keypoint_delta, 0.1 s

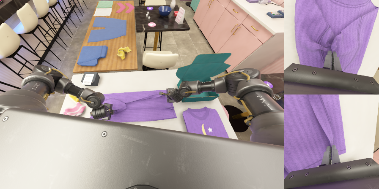R 217 739 385, -3 88 47, -6 -47 88, 5. L -245 729 237, -3 94 34, 11 -34 94, 4. Base. Head 8 62. Camera 762, 0 88 47, 100 0 0

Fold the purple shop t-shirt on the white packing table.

R500499499500503493499496507 L500499500501497510499504489 B500500500
